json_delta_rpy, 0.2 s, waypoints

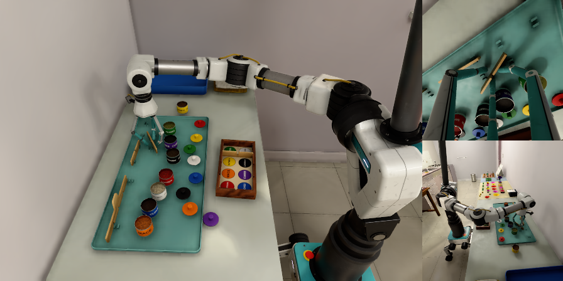R 739 -313 19, 0 0 -100, -88 -48 0, 28, tips 0 -20 199, 18 11 199, -18 10 200. Base. Camera 482 488 753, 2 -74 -67, -100 -3 0

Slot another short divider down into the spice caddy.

{"arm": {"position": {"x": 0.0, "y": 0.0, "z": -0.2}, "grip": 0.13, "thumb": {"thumb_x": 0.0, "thumb_y": 5.0, "thumb_z": 0.0}, "index": {"index_x": -4.0, "index_y": -2.0, "index_z": 0.0}, "middle": {"middle_x": 4.0, "middle_y": -2.0, "middle_z": 0.0}}, "base": {"forward": 0.0, "left": -0.1, "turn_left": 0.0}}
